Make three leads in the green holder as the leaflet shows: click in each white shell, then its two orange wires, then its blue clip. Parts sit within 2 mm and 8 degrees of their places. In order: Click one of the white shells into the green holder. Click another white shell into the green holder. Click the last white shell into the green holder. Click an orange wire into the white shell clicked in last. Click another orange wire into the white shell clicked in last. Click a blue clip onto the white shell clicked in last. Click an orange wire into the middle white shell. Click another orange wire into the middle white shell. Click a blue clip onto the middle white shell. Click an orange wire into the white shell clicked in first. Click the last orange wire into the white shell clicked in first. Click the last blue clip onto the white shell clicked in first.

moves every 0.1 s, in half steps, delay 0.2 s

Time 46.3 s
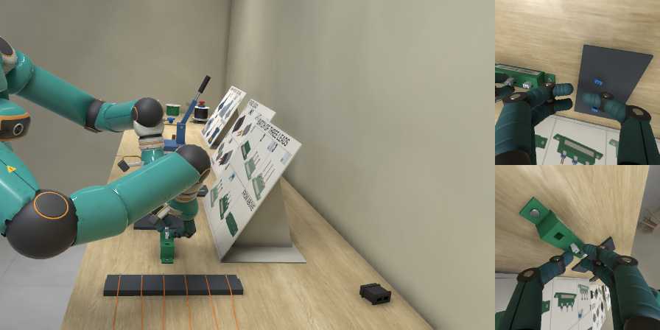C513 R464597504477577560415454526011t500485645i512516647m488511645e435562407 L455596533519598489476516596011t500514629i512487631m488486631e398552597

R514498499t500501501 L513510547494420513500
R513502500 L513510544494420513500
R507502501t500502500 L513510541496420512500
Rt500501500 L512508536497420510500
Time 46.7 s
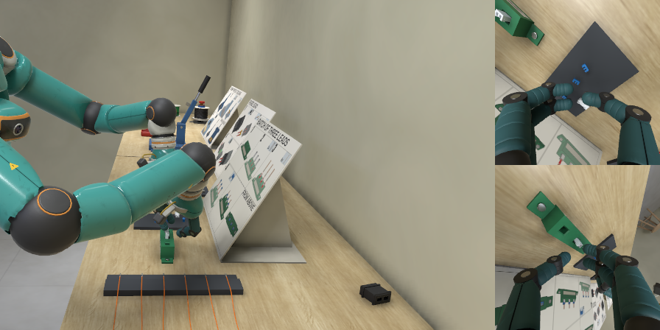C513 R466596503477577560415454526017t500481645i512516646m488515646e436561408 L459597545514599492425516564011t500515629i512487631m488486631e395554597

R500500500 L509506530498418512500
L509506528498418512500
L506506521500420510500e509496495
L504504514501420508500e511490499
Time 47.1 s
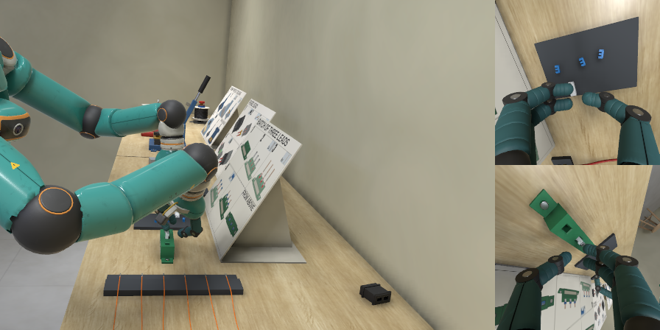C513 R467596503477577560415454526016t500483646i512516646m488516646e437561408 L461599554507600496400507500011t500515629i512487631m488486631e395557596

L504500508504422508500e513484500
L502500504502428507500e514480501
L502500504502448504500e511478506
R500500500 L502502504502468504500
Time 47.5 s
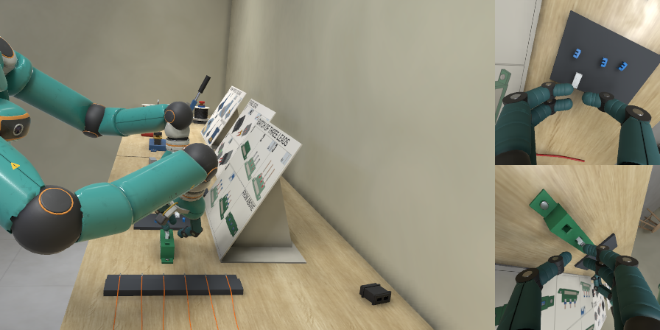C513 R467596503477577560415454526016t500483646i512516646m488516646e437561408 L462599557502600499417501445011t500515629i512487631m488486631e397556595

L500500503502484501500
hold
L500500500
hold
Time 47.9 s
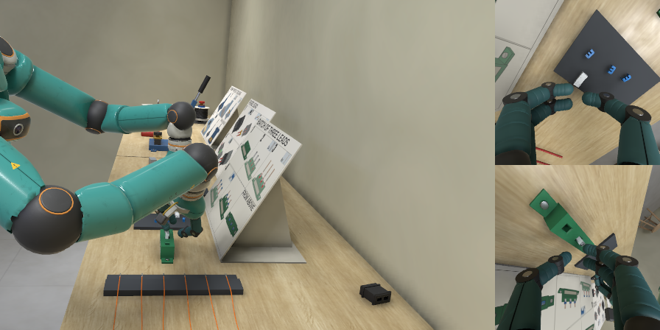C513 R467596503477577560415454526016t500483646i512516646m488516646e437561408 L462600558500600500431500428011t500515629i512487631m488486631e399553595

L500502500
R503504500 L500508500
R504510501 L500516500500502500500
R504514501 L501522498
R502516501 L501524498
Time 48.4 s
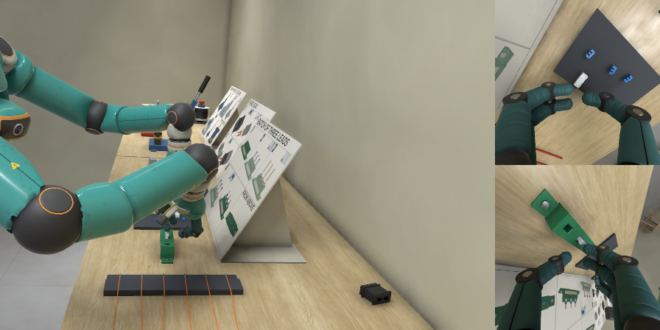C513 R467596503477577560415454526016t500483646i512516646m488516646e437561408 L462601558500600500430500428011t500515629i512487631m488486631e399553595

R500520500 L500522500
R500522500 L502518501
L503512500
R497520500i500495501 L503508500
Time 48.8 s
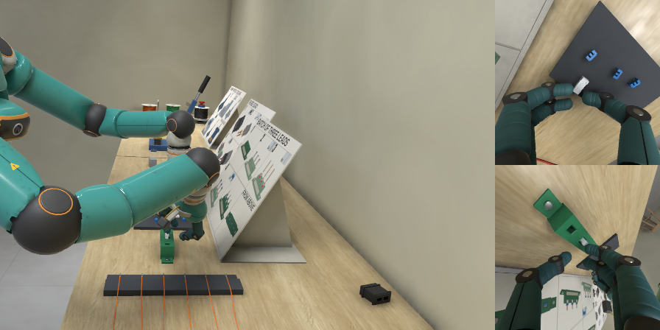C513 R468597503477576560415454526017t500483646i512519646m488516646e437561409 L462605558500600500430500429011t500515629i512487631m488486631e398555594

L502504501
Ri500494501 Li500499500
Ri500494501
Ri500493501
Lt500496501i500503501m500504500
R499512494501492493500i500492500 Li500504501m500505500
R500502487504482483500 Lt500496501m500505500
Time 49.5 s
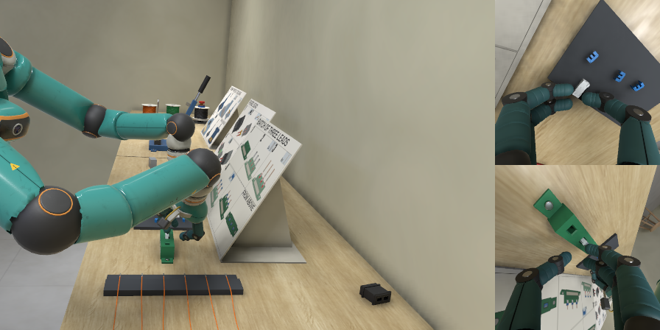C513 R468597503476576561416453526017t500483646i512519647m488516646e437561409 L462607557501600500430500429011t500514629i512487630m488486631e398556594

R495482478511470470500i500492499 Lt500496500i500505500m500505500
R486456473517458460500i500491498 Lt500501500i500499500m500505500
R465438479520452457500i500497499 Lt500500499i500501499m500500499
R445438489518452455500i500503500 Lt500498498i500503498m500500499
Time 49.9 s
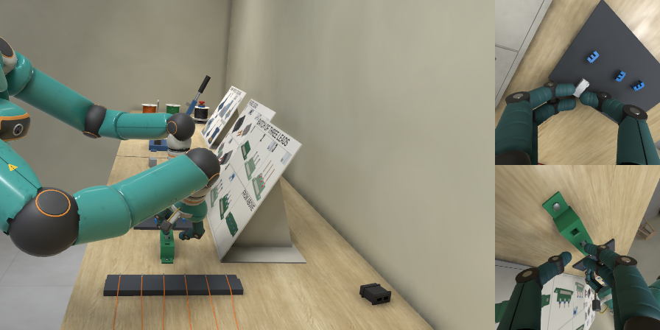C513 R467596501476576561409461513015t500483646i512515648m488516646e436561406 L462606558501600500430500429004t500511630i512489631m488491631e398556594

R435436491518452455500i500505500 Lm500500499
R434438493520452457500 Lt500497499m500501499
R437448498520452457500
R446460503518454458500 L500500500
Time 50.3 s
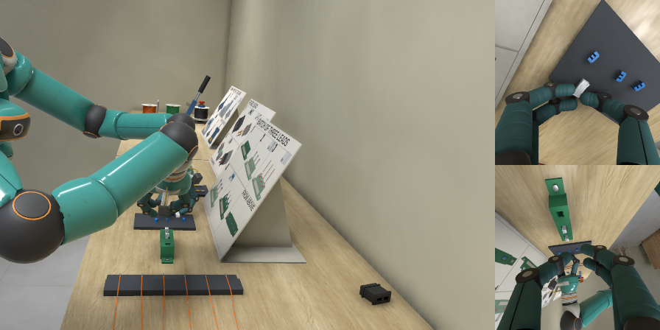C513 R457582497479573564403494475015t500483646i512513647m488516646e434559397 L463607558501600500430500429003t500512629i512489630m488493630e398556594

R465482508512466469500 L500494500i500504499m500501500
R481500511509478479500 L500486500
R492506509505488491500 L500474500
L500468500
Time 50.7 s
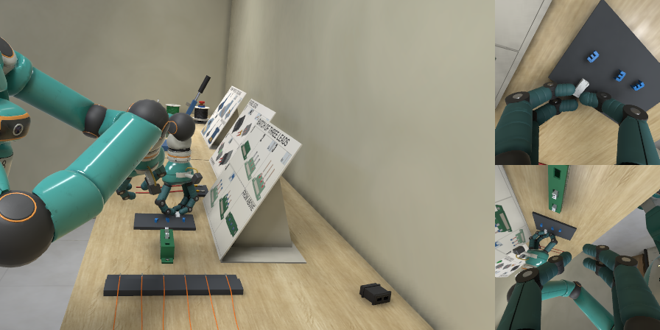C513 R446574497479571568419526447016t500483646i512516647m488516646e432559393 L462606558500600500430500429003t500511629i512489631m488494629e398556594

R500500500500500500500 L500478500
hold
L500500500
hold
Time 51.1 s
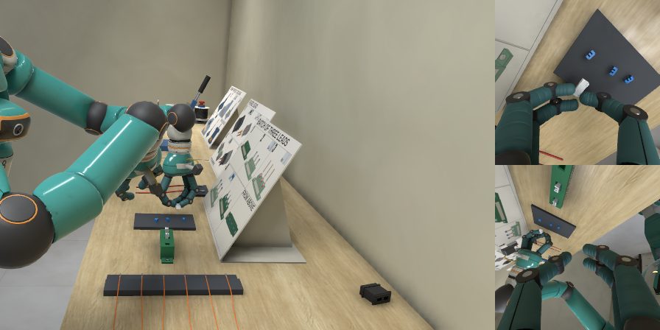C513 R445574499479570568423531444016t500483646i512516647m488516646e432559393 L462601558501600500430500429002t500511629i512489631m488494629e399554595

L500500500499502502500
L500490500495506503500
L499478494489512504500
L493468477479522506500
L488464454470530509500e510480503
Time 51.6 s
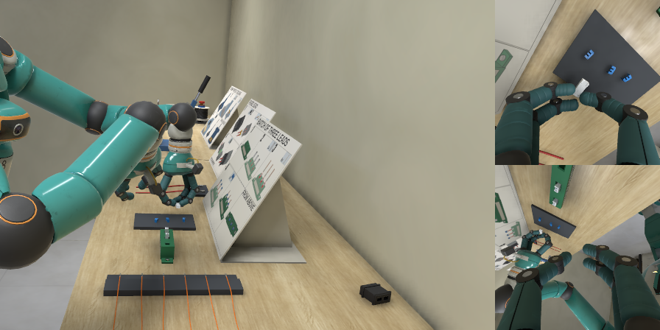C513 R445574499479570568423531444016t500483646i512516647m488516646e432559393 L462600558499600498428498430002t500511629i512489631m488494629e399553595

L483470432463534511500e513482500
L477480417460536509500e510502488
L475486407458536504500
L475486407458534502500
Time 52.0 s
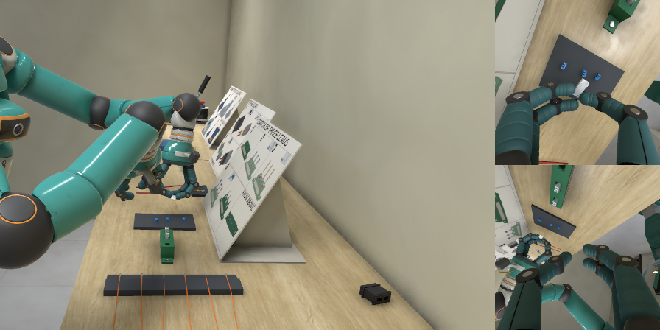C513 R445574499479570568423531444016t500483646i512516647m488516646e432559393 L461593550493598482418484445002t500511629i512489631m488494629e401550595

R500502500 L475488407458532502500
L475486407456532500500
L476486409456530498500
L478488416458526494500
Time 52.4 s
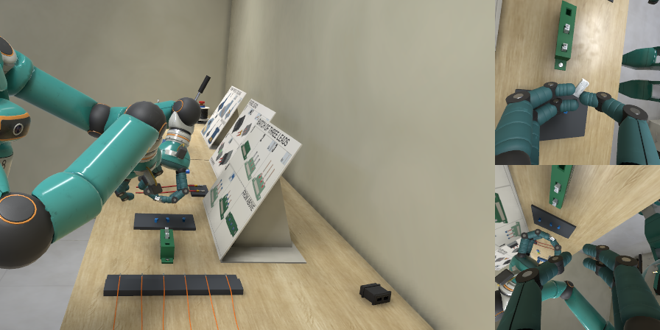C513 R445574499479570568423531444016t500483646i512516647m488516646e432559393 L454589527481586454407469480002t500511629i512489631m488494629e402555590

L484492438468518495500
L489496460478512498500t500497499i500505498m500501500
L497496482
hold
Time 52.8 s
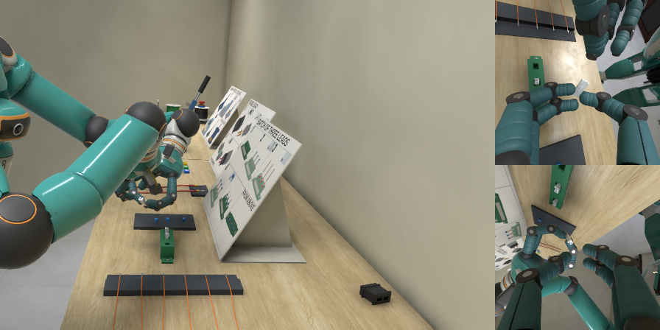C513 R445574499479570568423531444016t500483646i512516647m488516646e432559393 L450586509473571435405470507002t500511629i512489631m488494629e402563582

L500500500
hold
R500502500
R502506504500498503500
R502512510503496505500
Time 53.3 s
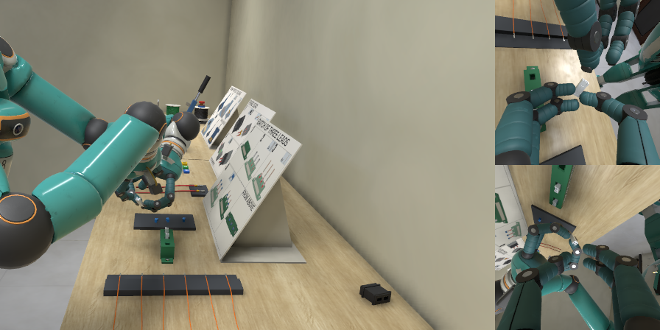C513 R445574499479570568423531444016t500483646i512516647m488516646e432559393 L449586507471568433405470511002t500511630i512489631m488495629e402564581

R504518514505496507500
R503520515504496508500
R501518514
R500514513502498501500 L500500500498500499500
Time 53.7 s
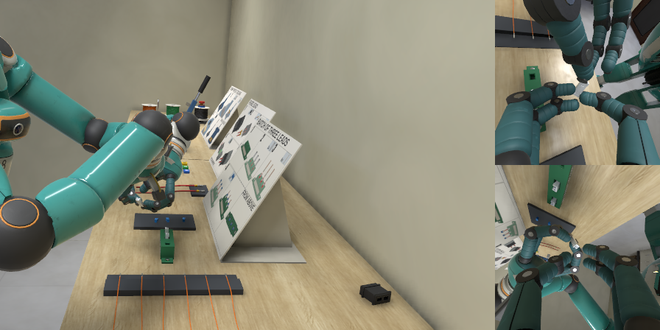C513 R446576500475568569424530443016t500483646i512516647m488516646e432561395 L449586507471568433405470511002t500511630i512489631m488495629e402564581

R498512512
R499510507
hold
R499502502
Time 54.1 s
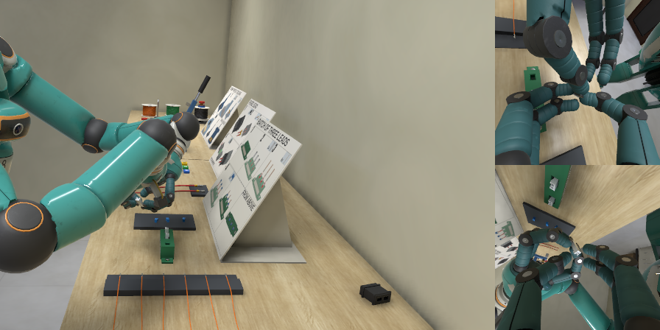C513 R445580504472567569424529442016t500483646i512516647m488516646e431563398 L449586507472568432405471511002t500511630i512489631m488495629e402564581

R499500502
hold
Rt500504500i500495500m500497501
Rt500505500m500496501
Rt500505500i500494500m500495500
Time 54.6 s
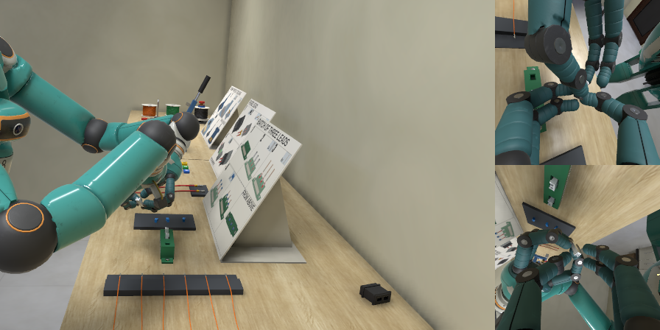C513 R445580504472567569424529442016t500483646i512516647m488516646e431563398 L449586507472568432405471511002t500511630i512489631m488495629e402564581

Rt500505500i500494500m500494500
Rt500505500i500494500m500494500
Rt500505500i500494500m500494500
Rt500501499i500498499m500499499 Lt500496498i500506497
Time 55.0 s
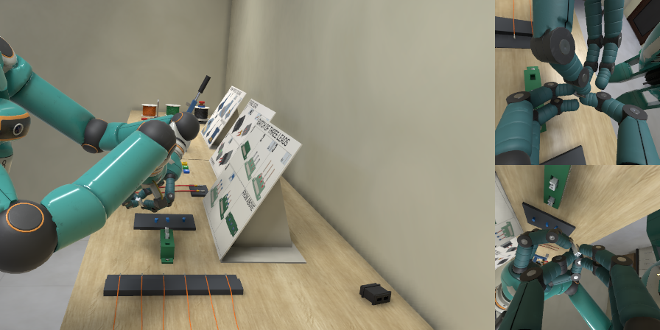C513 R445580504472567569424529442005t500488646i512510647m488511647e431563398 L449586507472568432405471511002t500511630i512489631m488495629e402564581

Rt500504497i500495497m500498498
Rt500507496i500493496m500497497
Rt500509496i500492496m500495498
Rt500508497
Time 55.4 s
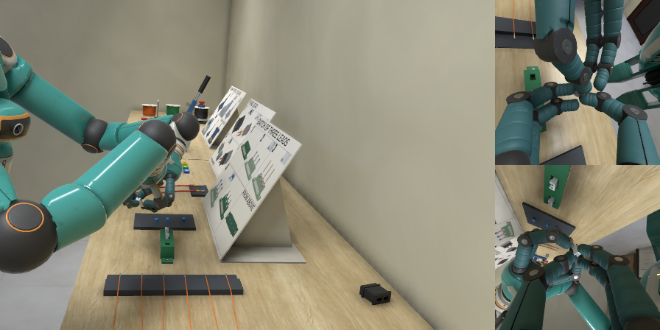C513 R445580504472567569424529442001t500490646i512508647m488507646e431563398 L449586507472568432405471511002t500511630i512489631m488495629e402564581

hold
hold
Ri500491496 Lt500498499i500503498
Lt500500499i500501500
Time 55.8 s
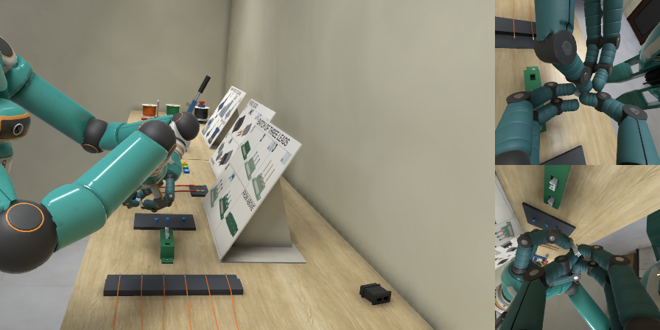C513 R445580504472567569424529442000t500492645i512508647m488503644e431563398 L449586507472568432405471511002t500511630i512489631m488495629e402564581

Lt500502500i500498500m500498500
Lt500503500i500497500m500497500
Lt500504500i500495500m500495500
Lt500504500m500492501
Lm500493501
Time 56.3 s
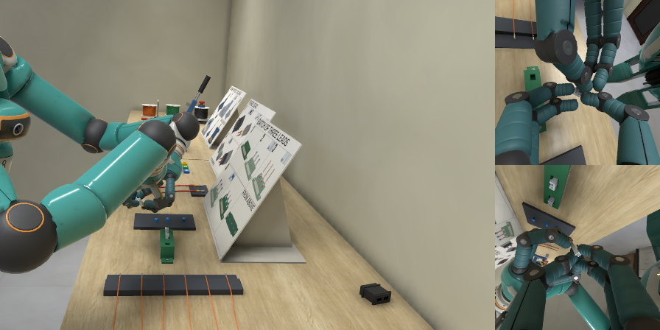C513 R445580504472567569424529442000t500492645i512508647m488503644e431563398 L449586507472568432405471511004t500513630i512488631m488494629e402564581

hold
Li500500499m500497501
hold
L500500503
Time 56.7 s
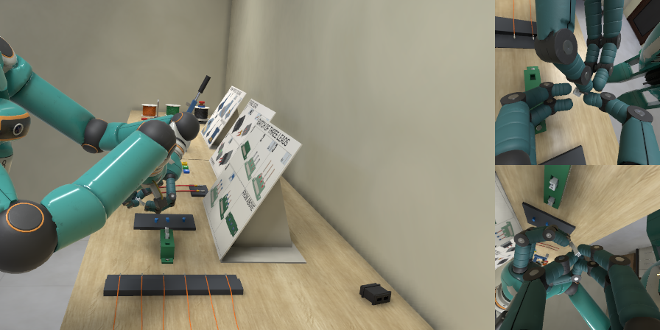C513 R445580504472567569424529442000t500492645i512508647m488503644e431563398 L449586507472568432405471511014t500517630i512485631m488486630e402564581

L501500506
L506498512
L509498520
L505498525500506490500
L495500529500516477500
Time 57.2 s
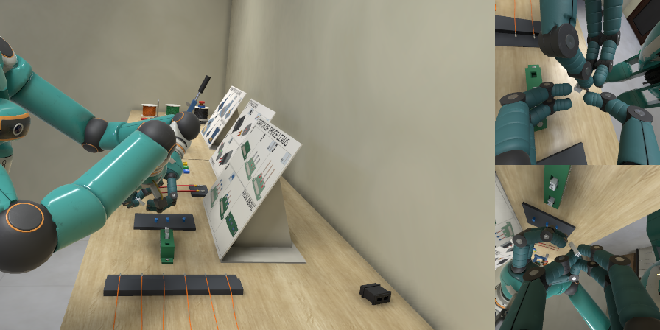C513 R445580504472567569424529442000t500492645i512508647m488503644e431563398 L450585509471568432405471511015t500517630i512485630m488485631e402563582

R504502498497504503500 L479500532501526464500
R512504494492510509500 L468502533502534453500
R526508487488522518500 L469504526504542447500
R541512482482536529500 L476508514506546445500
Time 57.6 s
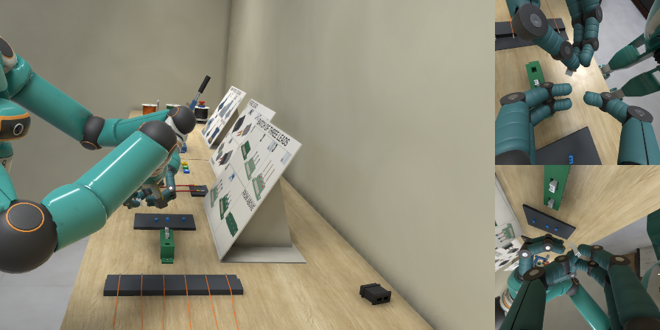C513 R446581504473567569422526443000t500492645i512508647m488503644e431563398 L447585515477574437404490525015t500517630i512485630m488485631e399563586

R552514478478544536500 L488512498507548447500
R554516477476546540500 L500516487509548451500
R552518478476548540500 L506518479511550452500
R549520481477550535500 L509518476512550453500
